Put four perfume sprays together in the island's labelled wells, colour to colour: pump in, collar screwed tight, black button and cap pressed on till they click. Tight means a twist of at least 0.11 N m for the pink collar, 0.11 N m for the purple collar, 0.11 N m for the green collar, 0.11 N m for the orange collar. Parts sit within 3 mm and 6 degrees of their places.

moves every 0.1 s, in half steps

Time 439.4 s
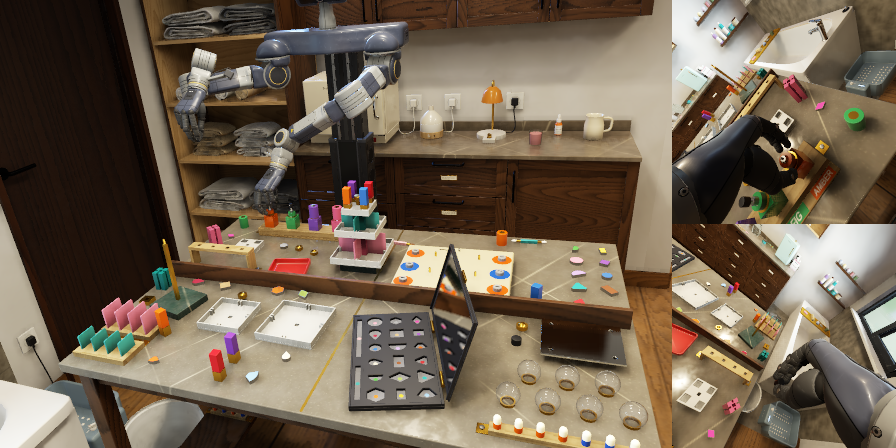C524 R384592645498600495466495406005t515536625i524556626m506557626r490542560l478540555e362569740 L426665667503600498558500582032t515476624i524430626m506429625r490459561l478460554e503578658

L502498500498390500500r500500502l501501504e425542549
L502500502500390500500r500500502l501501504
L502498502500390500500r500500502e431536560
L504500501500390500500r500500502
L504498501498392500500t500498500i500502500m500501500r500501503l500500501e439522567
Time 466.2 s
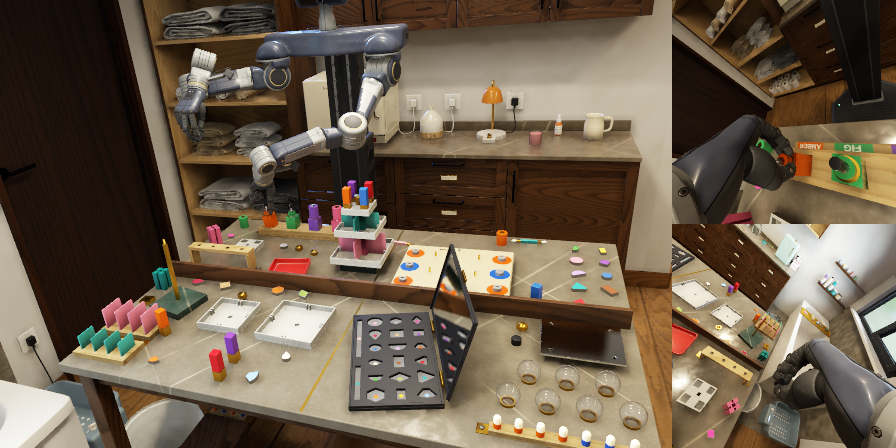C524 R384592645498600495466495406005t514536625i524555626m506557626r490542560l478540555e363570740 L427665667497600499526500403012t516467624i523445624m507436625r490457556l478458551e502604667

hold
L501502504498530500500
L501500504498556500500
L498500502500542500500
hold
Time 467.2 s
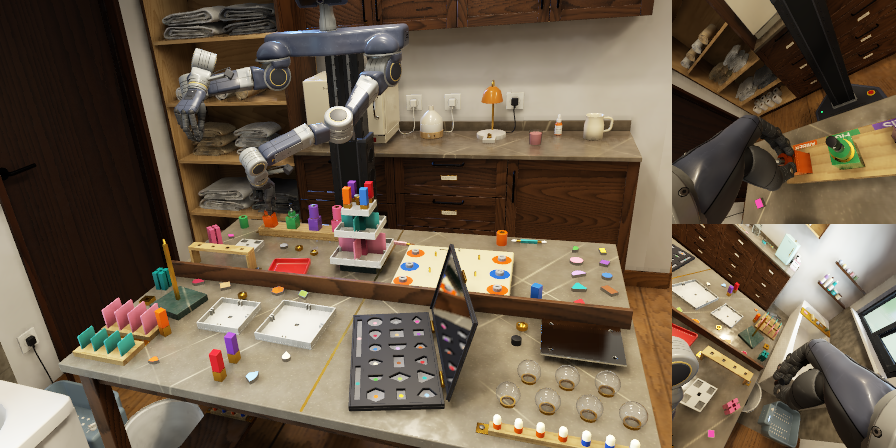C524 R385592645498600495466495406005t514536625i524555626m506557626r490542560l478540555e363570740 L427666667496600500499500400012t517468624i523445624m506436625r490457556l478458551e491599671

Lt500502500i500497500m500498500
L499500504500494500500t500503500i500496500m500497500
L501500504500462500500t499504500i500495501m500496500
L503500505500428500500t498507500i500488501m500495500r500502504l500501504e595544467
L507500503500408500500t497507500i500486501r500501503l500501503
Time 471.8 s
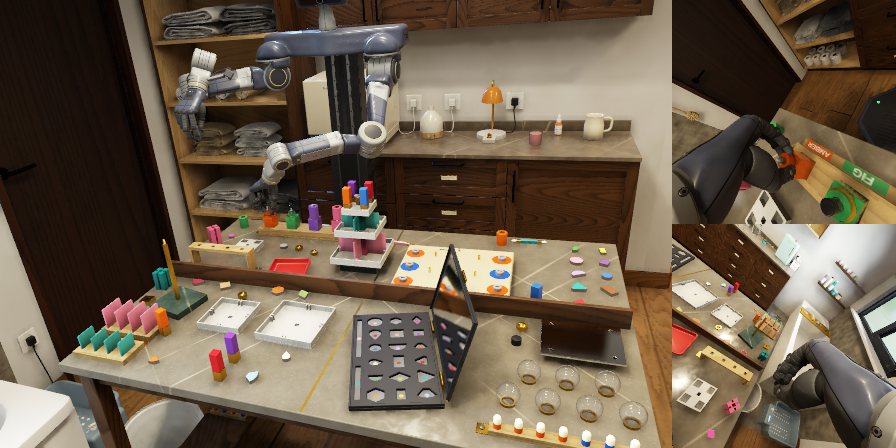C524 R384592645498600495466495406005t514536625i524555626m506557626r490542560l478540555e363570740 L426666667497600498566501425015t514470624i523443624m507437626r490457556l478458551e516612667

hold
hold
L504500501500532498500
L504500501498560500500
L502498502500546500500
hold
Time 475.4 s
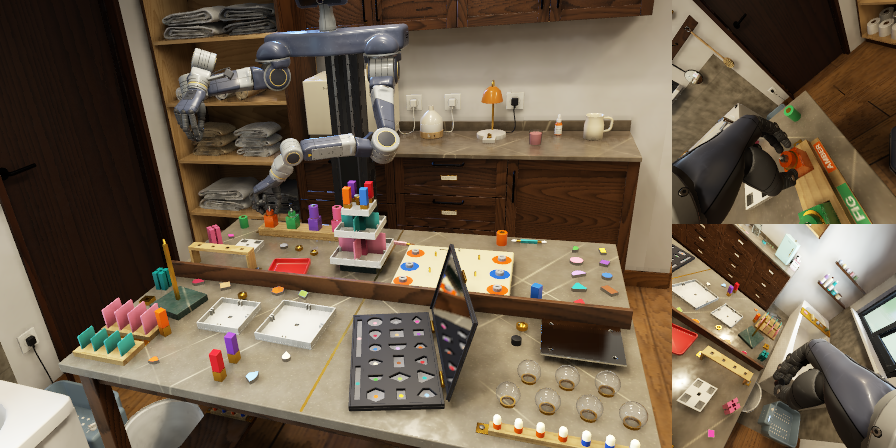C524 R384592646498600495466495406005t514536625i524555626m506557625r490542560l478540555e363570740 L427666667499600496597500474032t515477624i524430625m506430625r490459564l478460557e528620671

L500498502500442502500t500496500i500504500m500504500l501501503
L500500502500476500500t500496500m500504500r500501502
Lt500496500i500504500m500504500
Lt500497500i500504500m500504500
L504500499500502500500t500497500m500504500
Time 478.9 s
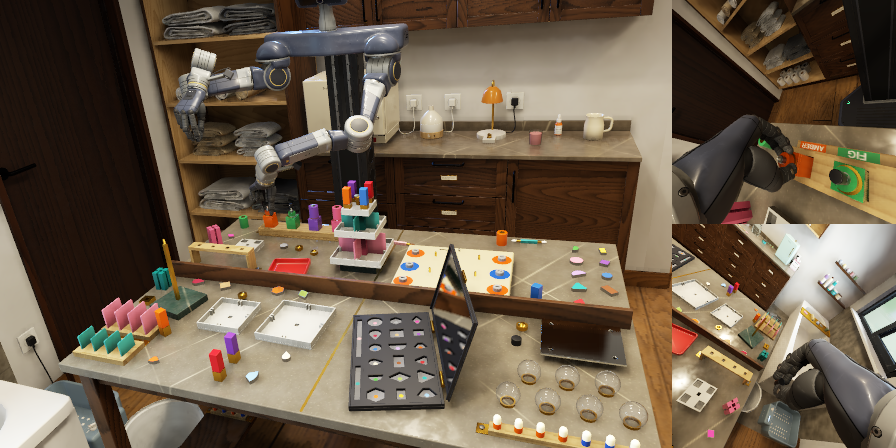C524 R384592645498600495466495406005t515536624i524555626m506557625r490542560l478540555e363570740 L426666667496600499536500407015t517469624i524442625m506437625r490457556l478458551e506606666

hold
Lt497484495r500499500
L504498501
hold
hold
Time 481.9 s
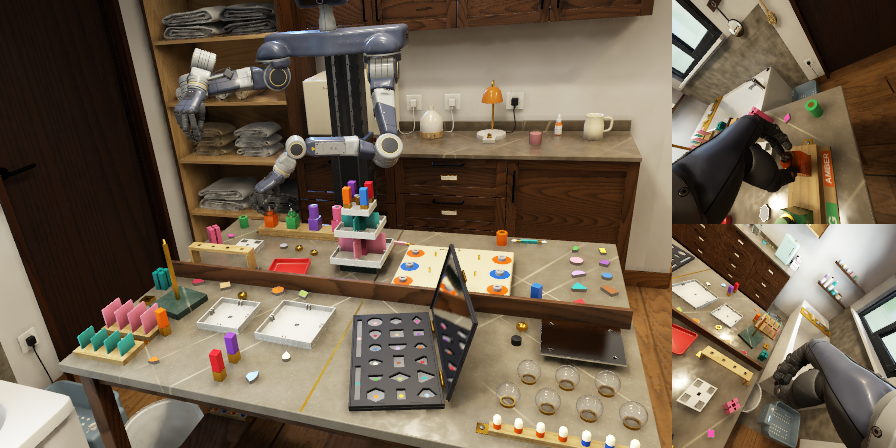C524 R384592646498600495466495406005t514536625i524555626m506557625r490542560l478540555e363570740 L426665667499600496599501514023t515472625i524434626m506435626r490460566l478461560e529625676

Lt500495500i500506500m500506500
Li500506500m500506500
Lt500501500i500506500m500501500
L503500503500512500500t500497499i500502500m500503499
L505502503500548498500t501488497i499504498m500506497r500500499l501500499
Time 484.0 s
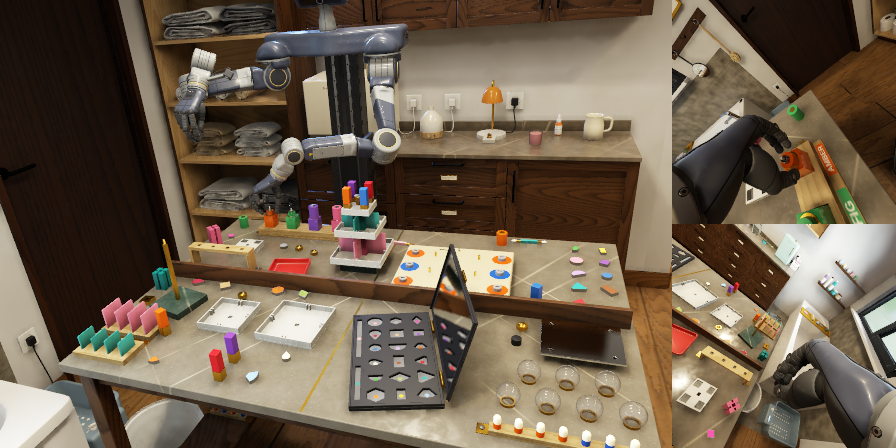C524 R384592645498600495466495406004t514537625i524555626m506557625r490542560l478540555e363570740 L426666667499600496596500473034t517478625i524429626m506429626r491461563l479461557e528620671

Lr500500502l500500502
R511510506500496500500 L504484501
R525528513500490500500 L504458501r500500502
R538548522500484500500 L506434501500498500500l500500501
R549564528500478500500 L514422499500496500500i500501500r499499501
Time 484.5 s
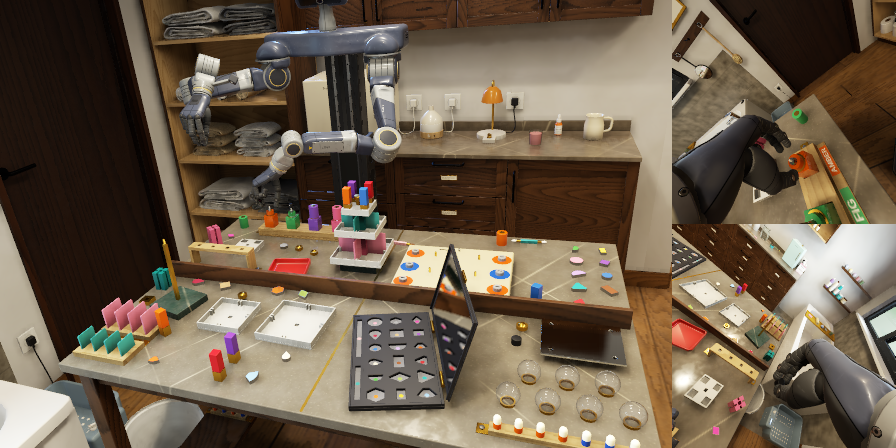C524 R389598648498600495472495404004t514537625i524555626m506557625r490542560l478540555e362574742 L427658667499600496596500473034t515478625i524428626m506429626r491461565l479461559e528618669

R556574531500474500500e501548522 L532430489500490500500i500499500m500499500
R560576532500472500500e502548526 L555450480500482500500i500501500m500501500
R560576532500472500500e506550525 L577472470502474500500t500501500i500499500m500499500e565508508
R560578532500472500500e508552525 L592490463502470500500t500499500i500501500m500501500e579518521
R560578532500474500500e510552525 L600498459500468500500t500502500i500498500m500498500e580524536
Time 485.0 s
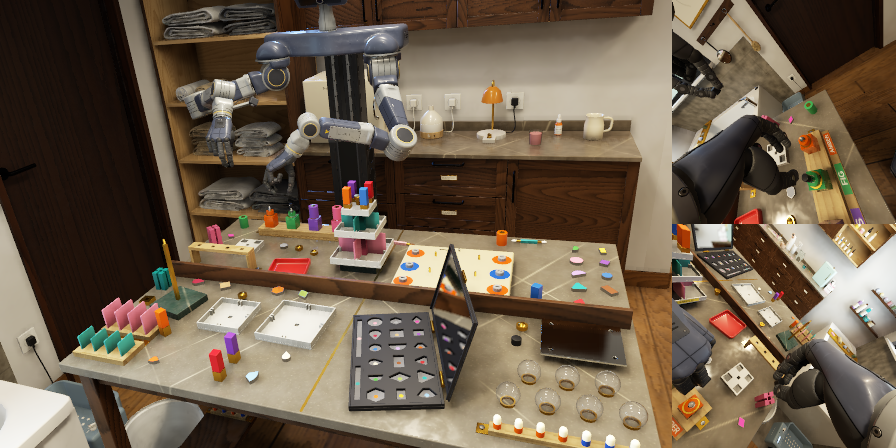C524 R404619656499600495498495400004t514537625i524555626m506557625r490542560l478540555e363588749 L443646660499600497600501492035t515478625i524428626m506428626r490460566l478461560e542618670

R560578532500474500500e513548524 L600500461500466500500t500499500i500501500m500501500e575526545
R558578532500472500500e513546522 L598500462500466498500t500503500i500497500m500497500
R556578533500472498500e515544521 L600500459500466498500t500499500i500501500m500501500
R556576533500474498500e515540521 L600500459502466498500t500503500i500497500m500497500
R556574533500474500500e516534515 L600500459502466500500t500499500i500501500m500501500
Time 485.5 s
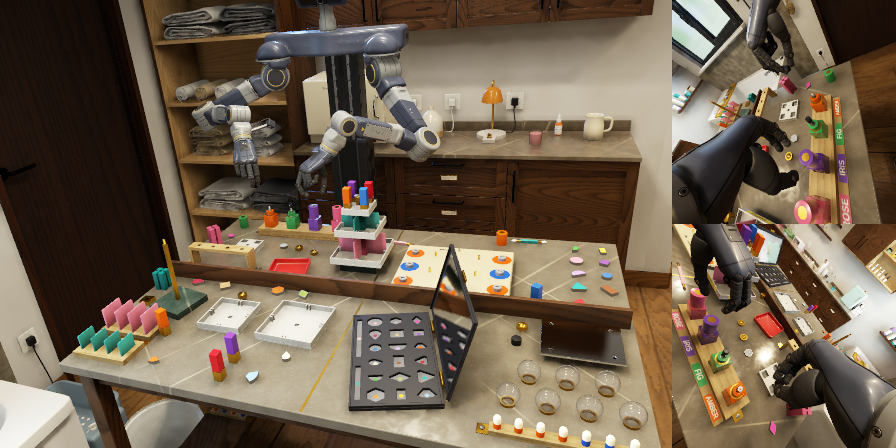C524 R418639663501600495521495402004t514537625i524555626m506557625r490542560l478540555e367601756 L467646650500600496598501522036t515479625i524428626m506428626r490460566l478461560e561625684

R544568525500480500500 L598500460500466500500t500503500i500497500m500497500
R528556516500488500500 L598500460500466498500t500499500i500501500m500501500
R514536509500494500500 L598500460500466498500t500503500i500497500m500497500
L598500460500468498500t500499500i500501500m500501500
R500502502 L600500459500468498500t500504500i500497500m500496500e525502538
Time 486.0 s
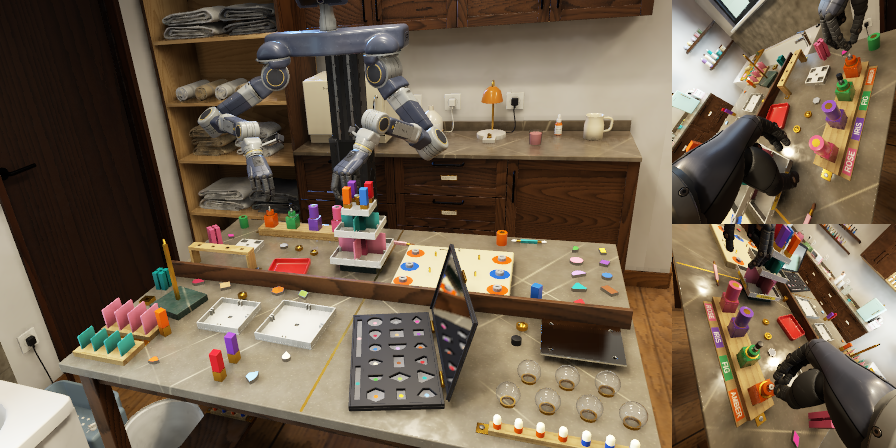C524 R427654668502600495534495406004t514537625i524555626m506557625r490542560l478540555e370606758 L494646639501600497586501552040t515480625i524426626m506426626r490460566l478461560e569629699

R500500502500500500500 L600500459500466500500t500499500i500501500m500501500e523498532
R500498502 L594504463500466500500t500504500i500497500m500497500
L586510464500470498500
L562524476500480498500
L530540489500490500500
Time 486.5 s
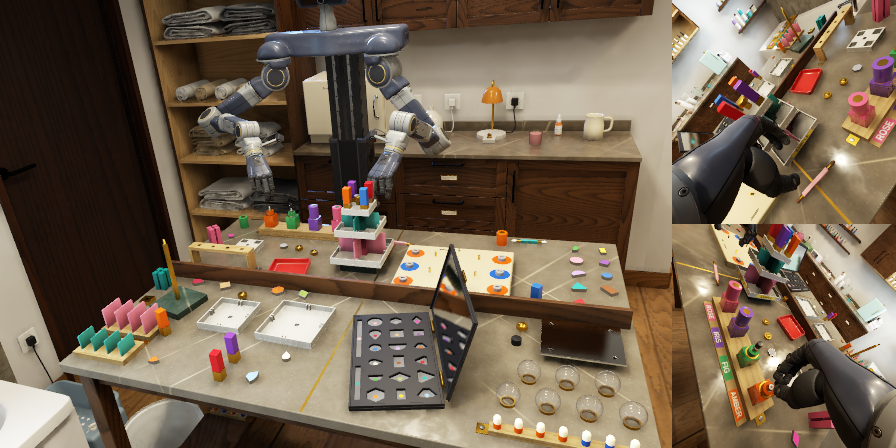C524 R427654668502600495534495406004t514537625i524555626m506557625r490542560l478540555e370606758 L519648628502600498567500575045t515484625i524423626m506423626r490460566l478461560e573630708

L508536498
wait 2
R500500502
hold
L500500502
hold
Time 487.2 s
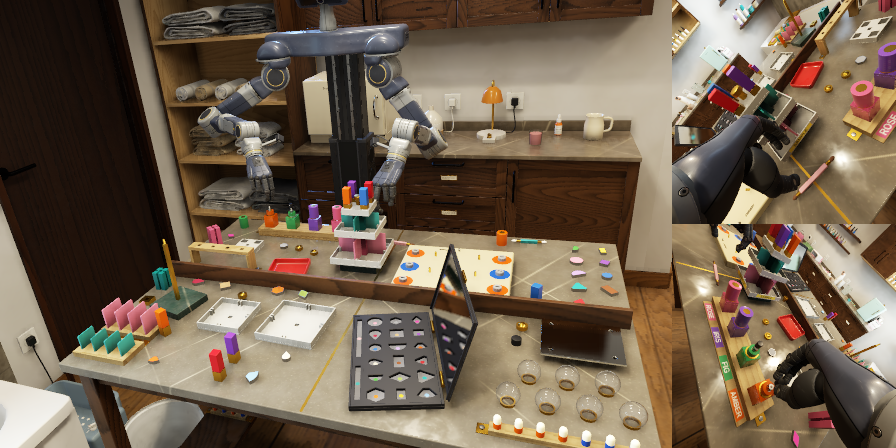C524 R427654668502600495534495406004t514537625i524555626m506557625r490542560l478540555e370606758 L521654627502600498565500576047t515484625i524423626m506423626r490460566l478461560e571632711

R498500500
hold
hold
R500502502
R502514502498500502500
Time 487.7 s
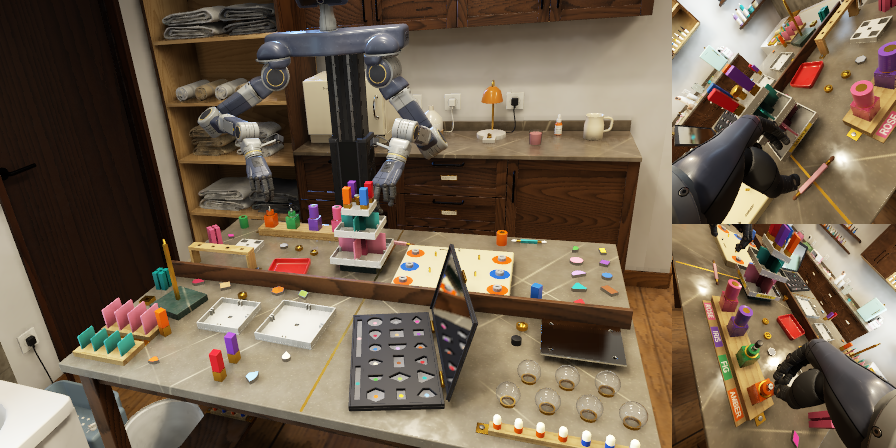C524 R426655668502600495534495406004t514537625i524555626m506557625r490542560l478540555e370606758 L521654627502600498565500576047t515484625i524423626m506423626r490460566l478461560e571632711

R502524502
R500516500498500502500
R500506502
hold
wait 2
R498498500
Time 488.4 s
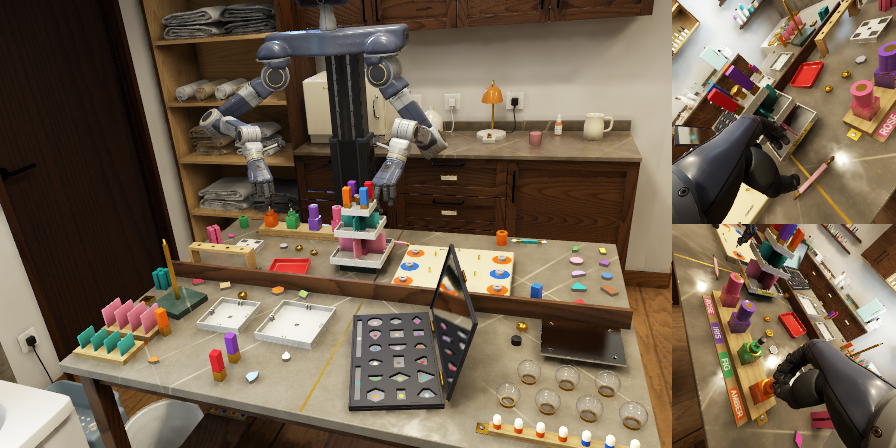C524 R427658668500600494534495406004t514537625i524555626m506557625r490542560l478540555e371608758 L521654627502600498565500576047t515484625i524423626m506423626r490460566l478461560e571632711

hold
hold
hold
Rt501504499i499498499m500499500
Rt501500500i500499500m500499500
Rt500498500i500501500m500502500
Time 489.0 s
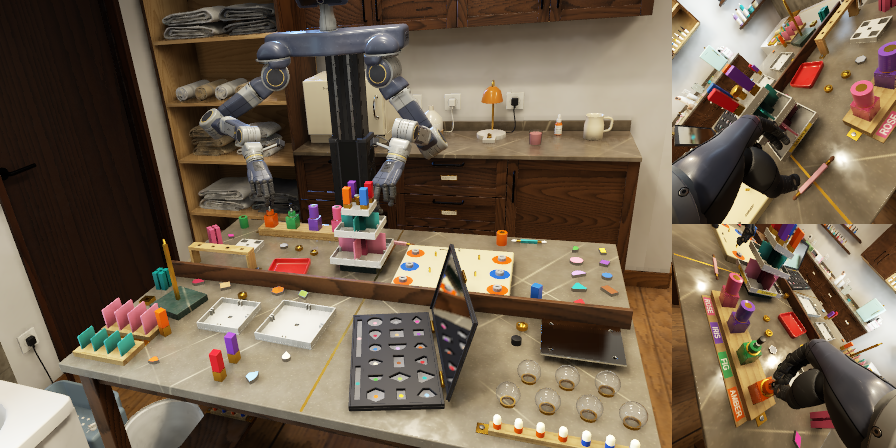C524 R426658667500600494534495406005t514536625i524556626m506557626r490542560l478540555e371608758 L521654627502600498565500576047t515484625i524423626m506423626r490460566l478461560e571632711

Rt500497500i500503500m500503500
Rt500496500i500504500m500505500
Rt500493500i500509500m500508500r500499502l500500501
Rm500506500r500500502l501499502
Rt501496499i499505499r500500503l501499503
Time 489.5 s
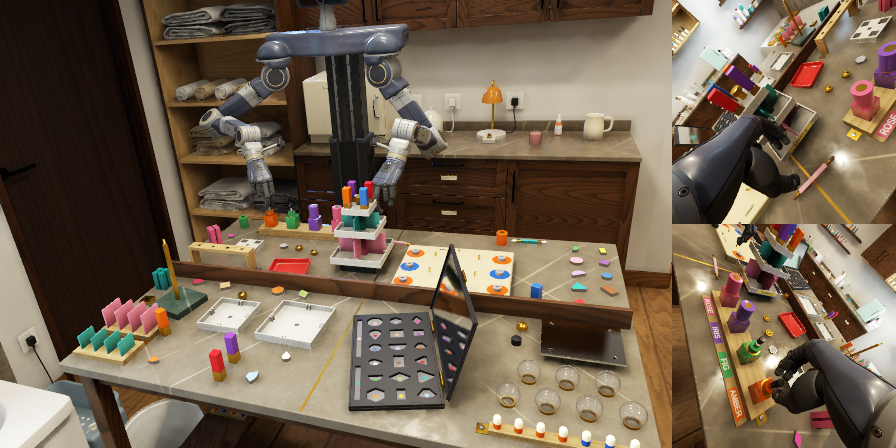C524 R426658667500600494534495406018t514530625i524562626m506563626r490541561l478540555e371608758 L521654627502600498565500576047t515484625i524423626m506423626r490460566l478461560e571632711

Rr500500502l501499503
Rr500500502l500500502
Rr500500502l500500502
hold
Rr500499501
Rr500499501
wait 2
R500478502
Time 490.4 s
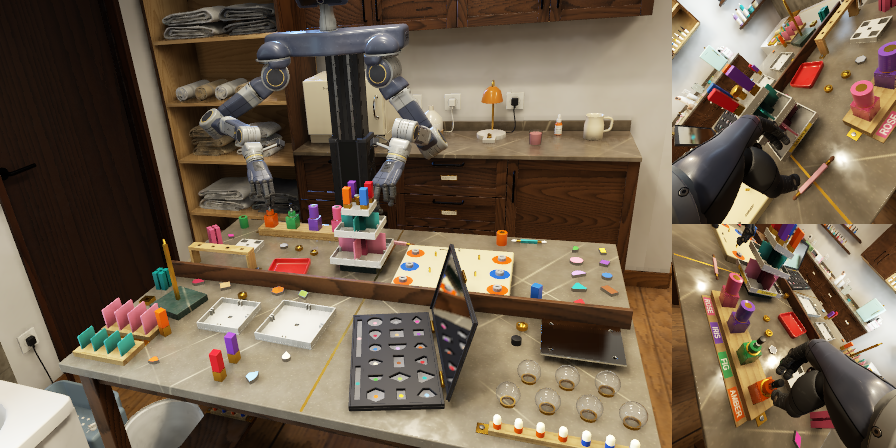C524 R426658667500600494534495406023t515528624i523565625m506566626r490540566l479539559e371608758 L521654627502600498565500576047t515484625i524423626m506423626r490460566l478461560e571632711

R500458502
R501452504
R501456504
R500472502
hold
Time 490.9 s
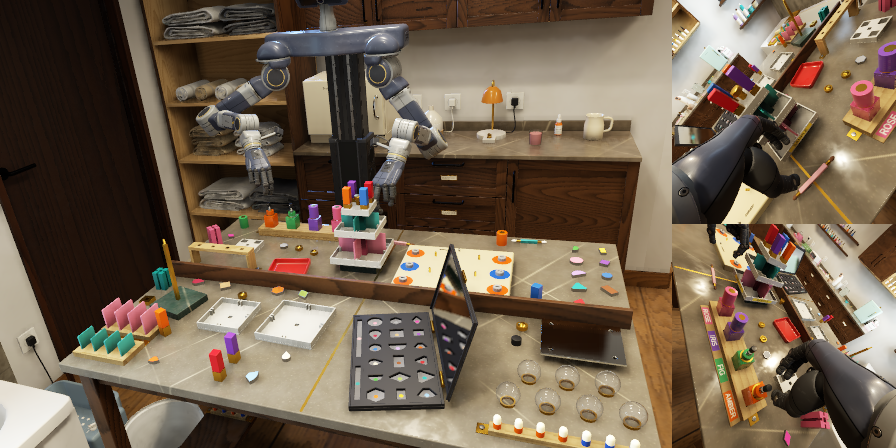C524 R426647668500600494534495406023t515528624i523565625m506566626r490540566l479539559e369604757 L521654627502600498565500576047t515484625i524423626m506423626r490460566l478461560e571632711

hold
hold
Rt504502501i501504501
Rt527515497i502523501m501512503r500499507l500500501
Rt546533485i503550493m500545502r498507532l500499513
Rt546550469i502561481m499565493r494547553l493521540
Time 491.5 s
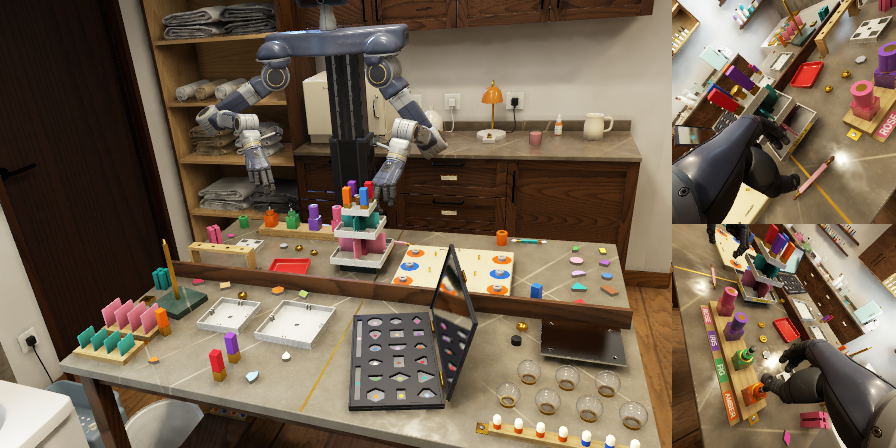C524 R426647668500600494534495406034t551547618i526600624m507593630r490541586l479538567e369604756 L521654627502600498565500576047t515484625i524423626m506423626r490460566l478461560e571632711

Rt522557457i501554472m498569476r491592534l481564538
Rt498547462i500530479m498543478r493592504l480581513
Rt487529475i500513488r499558483l484561489
Rt495510490i500505495m499509491l497528483
Rt494505497r501509492l501508492
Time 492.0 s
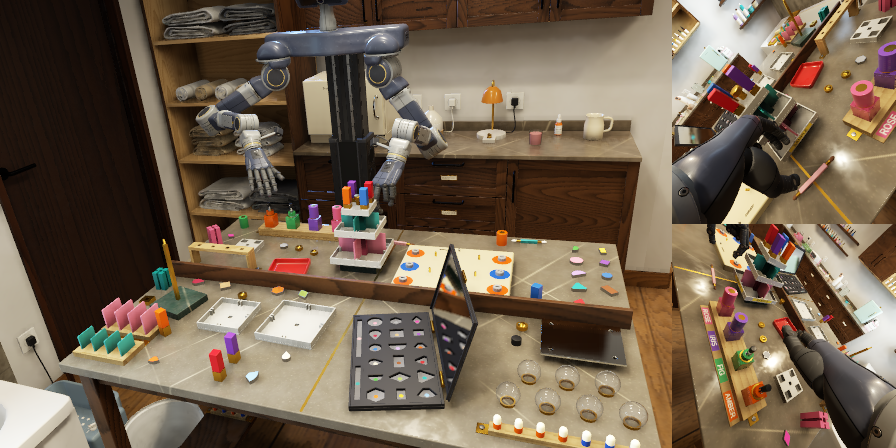C524 R426647668500600494534495406030t560602574i527643598m504651605r483639604l459620588e369604756 L521654627502600498565500576047t515484625i524423626m506423626r490460566l478461560e571632711

R505496495498506498500r500506493l502504496e503502493
R513490485491516498500e512520489
R521490475485524497500t498500501e526542486
R526496468481528498500t500499501l500501499
R529498463481530496500t500499501
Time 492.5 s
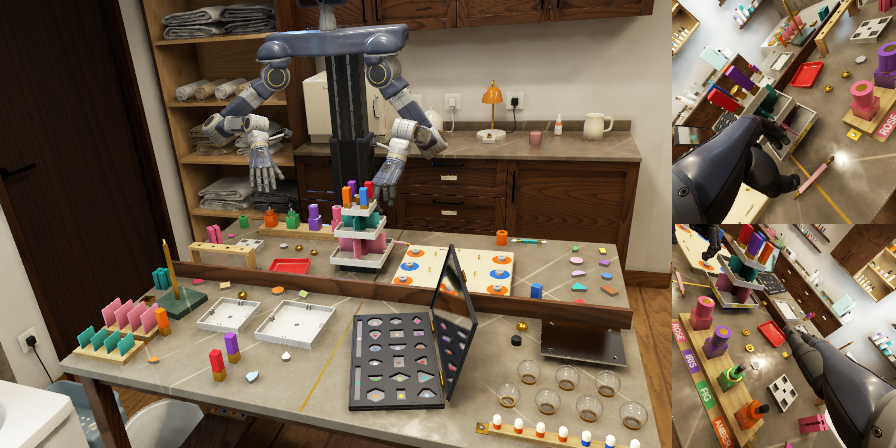C524 R430646662500599485518485403029t555604574i527644597m504653602r483644597l460622586e374612754 L521654627502600498565500576047t515484625i524423626m506423626r490460566l478461560e571632711

R529500463481530496500
R527500463479530498500
R529500463478532501500
R529500463478532503500
R529502463480530502500
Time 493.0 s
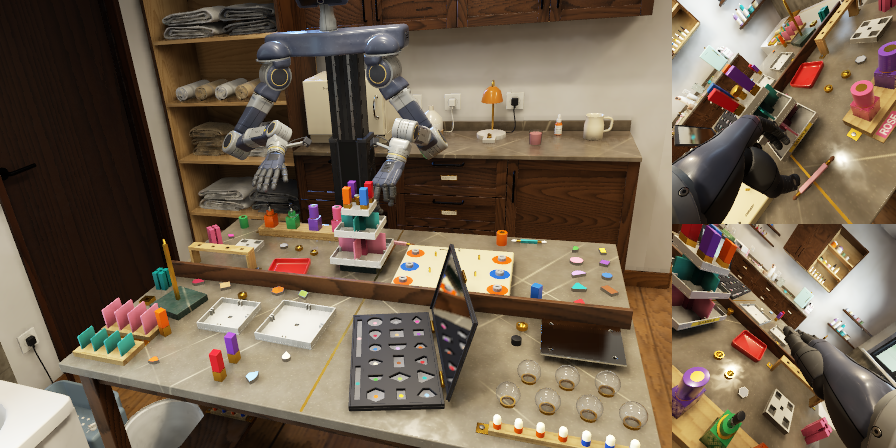C524 R438646650495594467489467406030t556604574i527644597m504653602r483644597l460623585e391629748 L521654627502600498565500576047t515484625i524423626m506423626r490460566l478461560e571632710

R527506465482528502500e554526467
R522516470482526504500
R517528476484520503500
R515544484488514503500
R508558490492510502500
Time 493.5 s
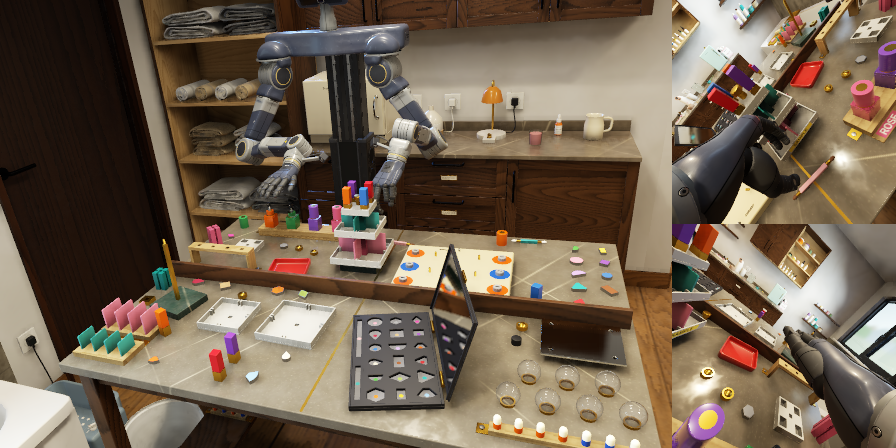C524 R444654641484588456470453417030t556604574i527644597m504653602r483644597l460623585e404634742 L522654627502600498565500576047t515484625i524423626m506423626r490460566l478461560e571632711

R503572497e514510509
R500576500e507506511
R498568502e508506508
R498544502
R498518502
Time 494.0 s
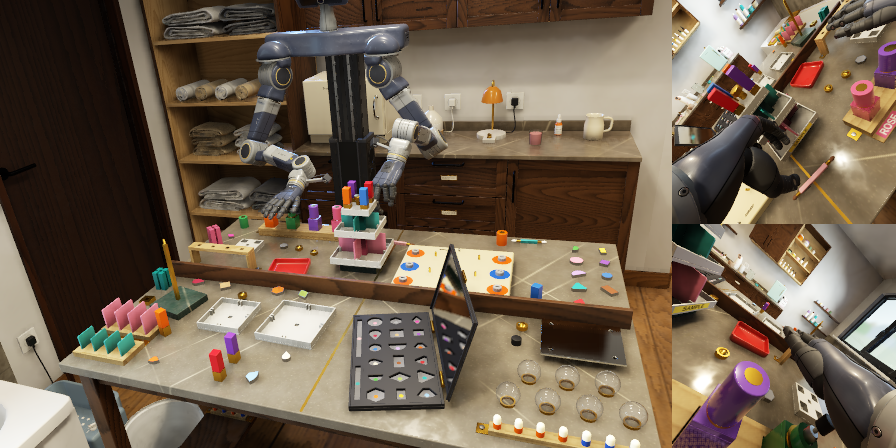C524 R444671641484588455469452418030t556604574i527644597m504653602r483644597l460623585e407637745 L522654627502600498565500576047t515484625i524423626m506423626r490460566l478461560e571632711

hold
hold
hold
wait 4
R499512504
R501524504
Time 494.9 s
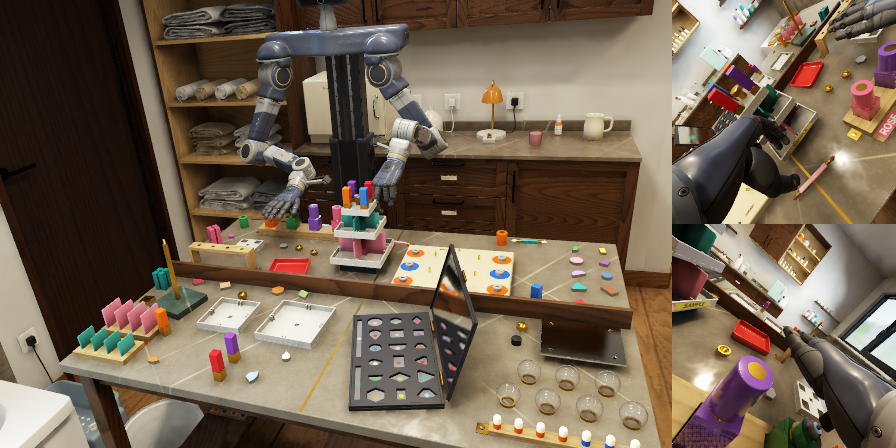C524 R444673641484588456469453417030t556604574i527644597m504653602r483644597l460623585e407637745 L522654627502600498565500576047t515484625i524423626m506423626r490460566l478461560e571632711

R501526504
R500522502
R498518502
R498514502
R498514502498500500500
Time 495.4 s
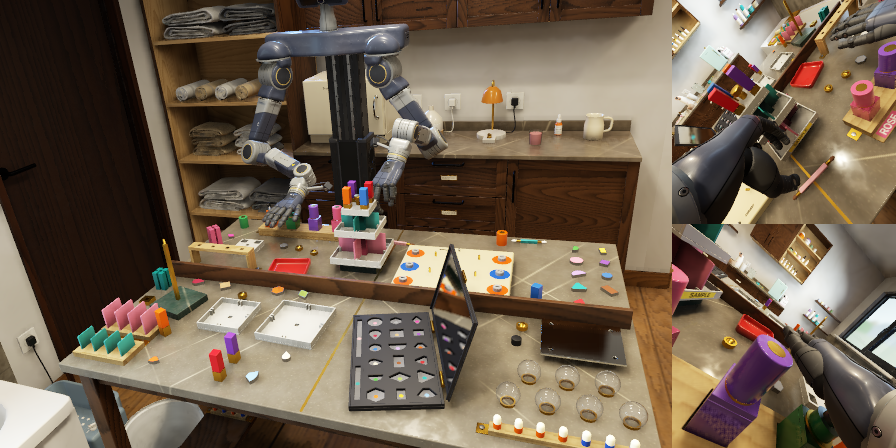C524 R444677641484588455469452417030t556604574i527644597m504653602r483644597l460623585e408637746 L522654627502600498565500576047t515484625i524423626m506423626r490460566l478461560e571632711

R498518502
R497522503496500501500
R496526501494500501500
R496532499494502501500
R496534499492502502500
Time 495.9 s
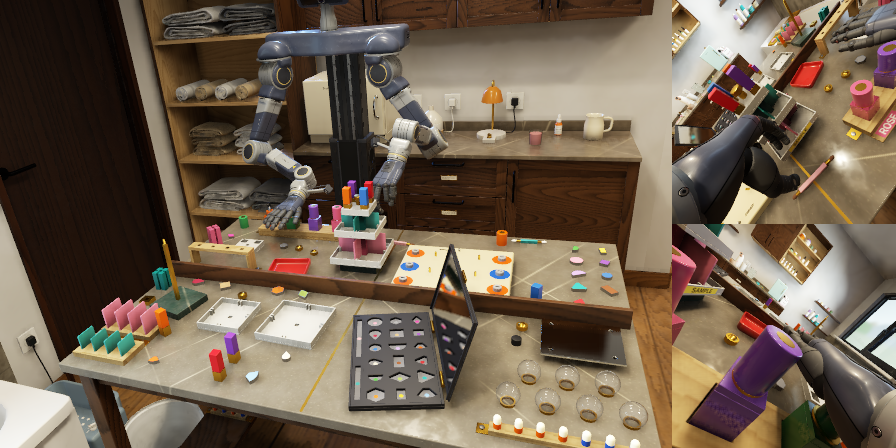C524 R444680641482588455470452418030t556603574i527644597m504653602r483644597l460623585e409637745 L522654627502600498565500576047t515484625i524423626m506423626r490460566l478461560e571632710

R494532501
R494528501492500500500
R496516501494502499500e498500500
R496500501493502497500e496498501
R498482500491502498500
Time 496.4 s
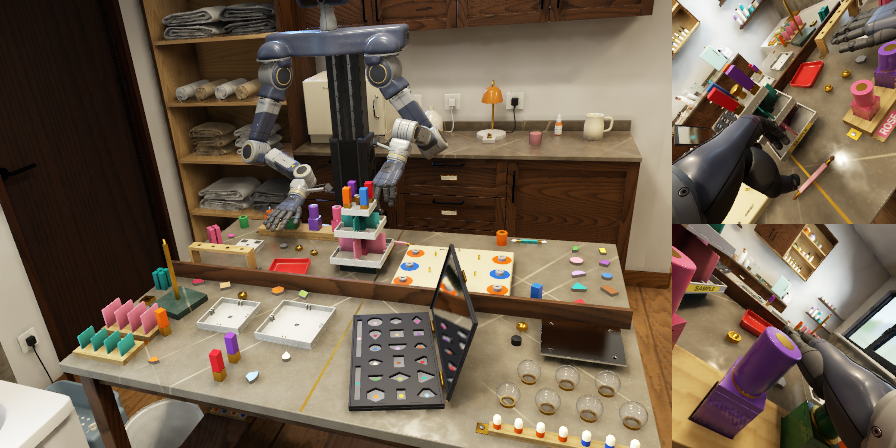C524 R444680642484589458470455416030t556603574i527644597m504653602r483644597l460623585e408637745 L522654627502600498565500576047t515484625i524423626m506423626r490460566l478461560e571632710

R498464500492502500500
R500454502
R501456504
R499474504
hold
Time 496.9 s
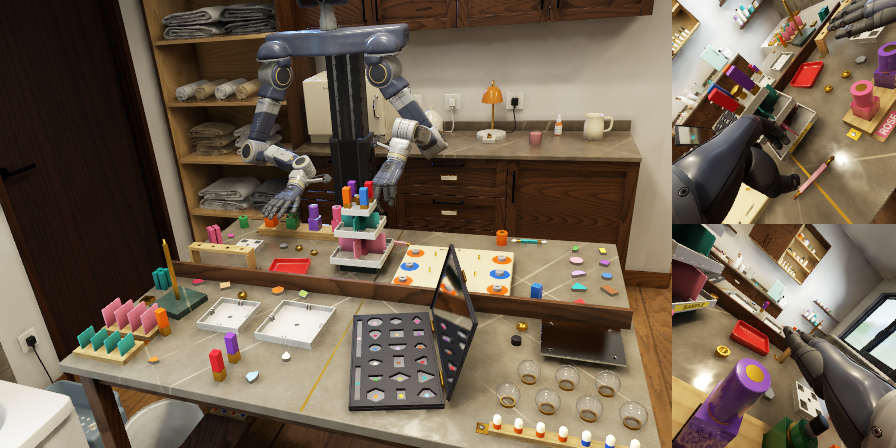C524 R444671641483588456469453418030t556603574i527644597m504653602r483644597l460623585e408637746 L522654627502600498565500576047t515484625i524423626m506423626r490460566l478461560e571632711

R500500500
hold
hold
R482494510500494500500e481496515
R463490518500488500500
